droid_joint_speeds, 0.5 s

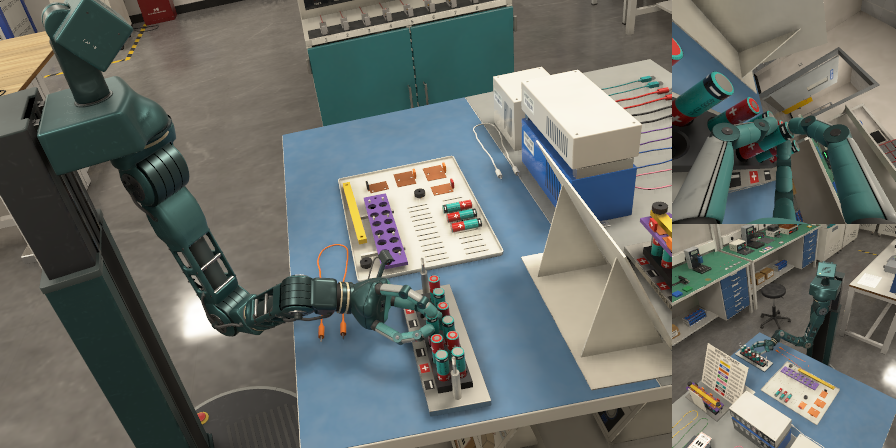R joints 53 8 119 42 -68 32, 468 -382 97, 67 -74 0, -64 -58 50, 18, tips 0 -18 152, 13 7 152, -17 10 152. Torso joints 517. Base. Camera 202 -1139 880, 15 81 -57, 94 -29 -18

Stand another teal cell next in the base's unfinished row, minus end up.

[0.00, -0.02, -0.03, 0.01, 0.04, -0.04, 0.98, 0.000, 0.006, -0.004, -0.007, -0.003, -0.003, 0.005, -0.003, -0.004, 0.000, 0.000, 0.000, 0.000]
